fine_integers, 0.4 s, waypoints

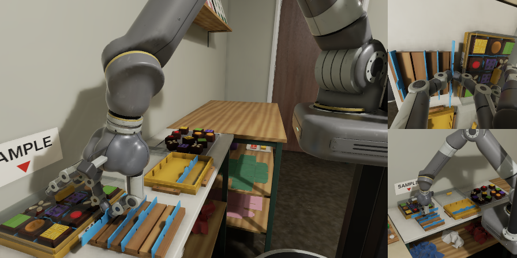R 527 349 61, 27 2 -96, 96 5 27, 0, tips 0 -11 175, 30 114 165, 0 9 177, -30 109 170. Camera 241 657 336, 31 -91 -28, -95 -32 0
52750,34854,6104,20189,21322,2979,0,0,-1086,17487,3034,11445,16486,0,892,17715,-3034,10883,16972

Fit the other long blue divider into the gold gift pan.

52392,27836,9718,20409,21399,2450,0,0,175,16915,3034,10181,17333,0,-1053,16735,-3034,10784,16962
